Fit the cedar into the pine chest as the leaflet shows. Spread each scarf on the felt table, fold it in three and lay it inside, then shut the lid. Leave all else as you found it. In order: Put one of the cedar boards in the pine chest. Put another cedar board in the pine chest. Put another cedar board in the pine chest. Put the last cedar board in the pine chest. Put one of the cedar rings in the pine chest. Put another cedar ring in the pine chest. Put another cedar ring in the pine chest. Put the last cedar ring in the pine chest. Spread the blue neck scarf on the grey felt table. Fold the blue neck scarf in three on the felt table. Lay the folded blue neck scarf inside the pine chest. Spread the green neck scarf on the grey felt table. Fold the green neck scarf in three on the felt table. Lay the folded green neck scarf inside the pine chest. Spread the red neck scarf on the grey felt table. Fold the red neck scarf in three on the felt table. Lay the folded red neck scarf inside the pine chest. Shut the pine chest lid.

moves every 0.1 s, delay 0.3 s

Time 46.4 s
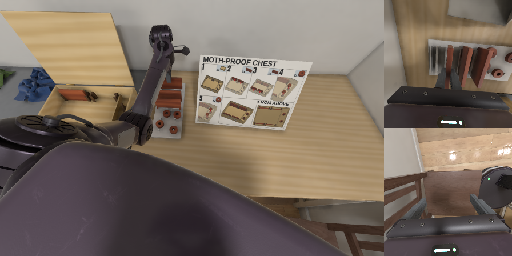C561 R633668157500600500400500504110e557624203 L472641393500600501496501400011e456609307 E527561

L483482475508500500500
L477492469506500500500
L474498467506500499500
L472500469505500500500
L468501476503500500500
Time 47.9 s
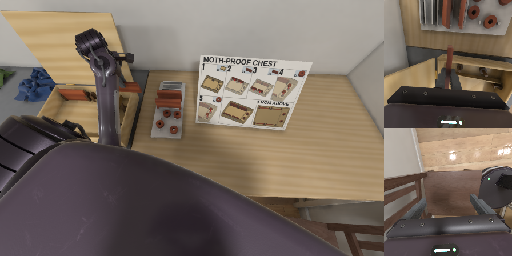C561 R633668157500600500400500504110e557624203 L423628372501598521496521402011e438619286 E527561

L456499506496499501500
L457501506496499500500
L461503506497500500500
L473508505497500501500
L485512505497500501500
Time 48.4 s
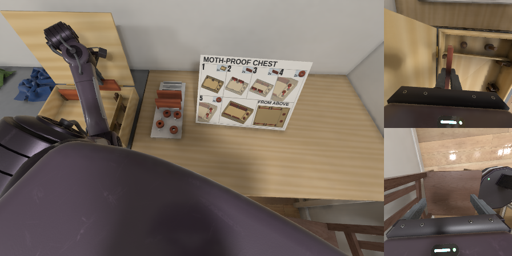C561 R633668157500600500400500504110e557624203 L401628375501599514496514401011e433614294 E527561

L493516504497500501500
L496518504498500501500
L498516503499500500500
L499511502499500500500
L500505500
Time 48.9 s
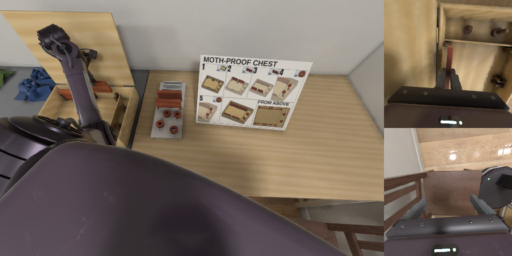C561 R633668157500600500400500504110e557624203 L390635378501600508496508400011e429610300 E527561

hold
hold
hold
hold
L501499499
hold
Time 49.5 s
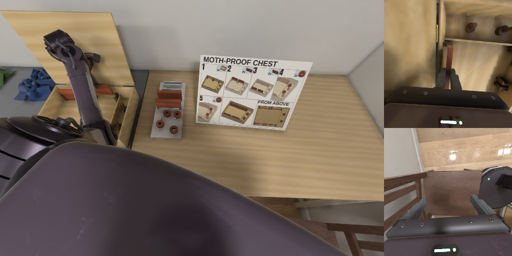C561 R633668157500600500400500504110e557624203 L390639379500600506496506400011e430610300 E527561

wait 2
L499502499
L499505499500499500500
L500505499
L500504499
L500504499
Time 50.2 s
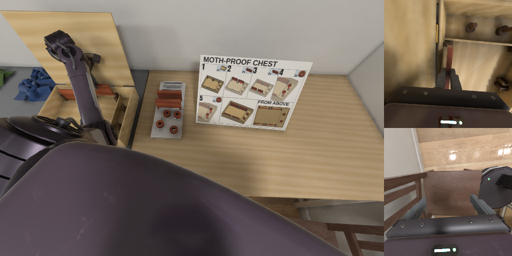C561 R633668157500600500400500504110e557624203 L390640379500600506497506400011e430610300 E527561

L500504499
L500504499
L500505499
hold
hold
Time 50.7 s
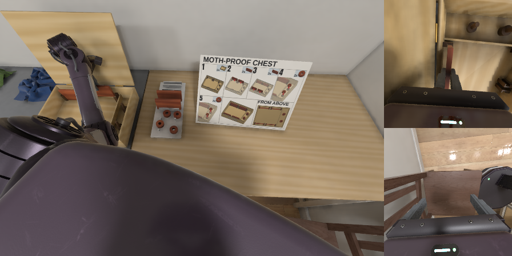C561 R633668157500600500400500504110e557624203 L389642380500600506497506400011e430610300 E527561

L499501499
L499498499500501498500
L500498500
hold
L500499499
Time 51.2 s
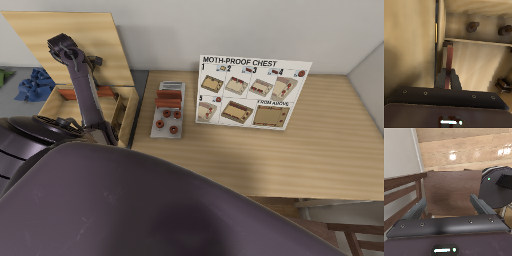C561 R633668157500600500400500504110e557624203 L389642380500600506497506400011e430610300 E527561

L500501499
L500502499
L500502499
L500501498
L500500498
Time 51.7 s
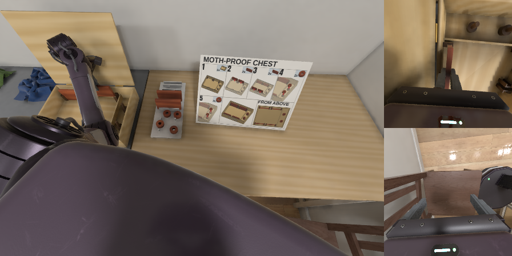C561 R633668157500600500400500504110e557624203 L390643380501600506496506400011e430610300 E527561

hold
hold
L500501499
L500504499
L500505499
L500504499
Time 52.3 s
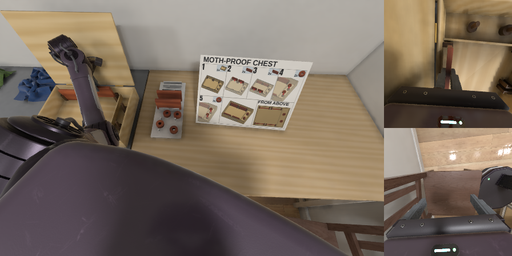C561 R633668157500600500400500504110e557624203 L390643380501600506496507400011e431610300 E527561

L500504499
L500504499
L500504499
L500504499
L500503499
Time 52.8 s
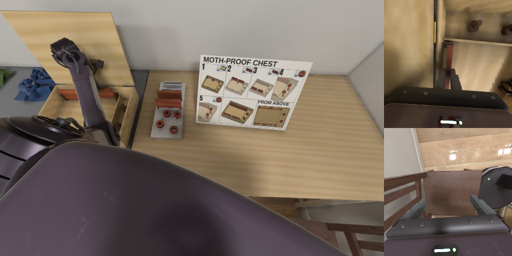C561 R633668157500600500400500504110e557624203 L390646380501600507496507400011e431611300 E527561

hold
hold
hold
L500499499500500500511
hold
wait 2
